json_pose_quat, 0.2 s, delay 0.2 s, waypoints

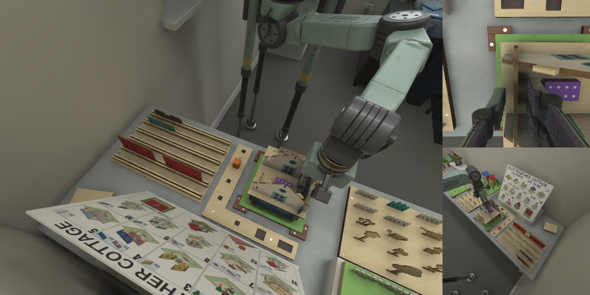R 723 252 120, 0 0 -100, -1 -100 0, 24. Base. Camera 1004 153 621, -50 -24 -83, -43 90 -1
{"arm": {"position": [0.723, 0.252, 0.120], "rotation": [0.002, 1.000, -0.005, 0.000], "gripper": 0.024}, "base": [0.000, 0.000, 0.000]}

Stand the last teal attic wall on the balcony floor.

{"arm": {"position": [0.723, 0.252, 0.149], "rotation": [0.002, 1.000, -0.004, -0.002]}}
